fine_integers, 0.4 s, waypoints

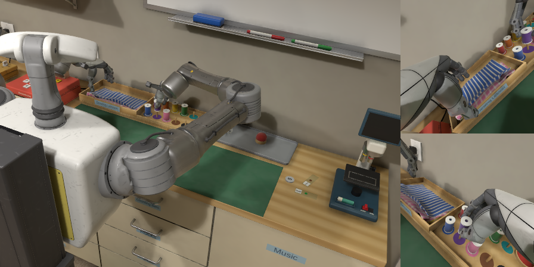R 709 92 85, 7 40 -91, 93 31 20, 21, tips 15 32 134, 26 69 136, 7 69 135, -11 62 131. L 672 339 118, 13 -3 -99, -96 23 -14, 77, tips 11 -4 134, 25 -97 135, 6 -98 135, -12 -98 131. Base. Camera -464 -562 851, 77 30 -56, 40 -91 7
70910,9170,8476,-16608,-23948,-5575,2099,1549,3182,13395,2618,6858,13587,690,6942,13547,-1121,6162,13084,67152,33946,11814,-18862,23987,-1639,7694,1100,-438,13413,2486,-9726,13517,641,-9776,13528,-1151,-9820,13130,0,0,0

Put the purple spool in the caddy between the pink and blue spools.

70951,9355,8304,-16636,-23924,-5635,601,1440,4535,13011,2475,6040,13359,653,6439,13335,-1123,6193,13087,67167,33883,11831,-18858,23992,-1641,7677,1089,-504,13327,2483,-9693,13511,639,-9792,13530,-1148,-9838,13129,12,-18,1
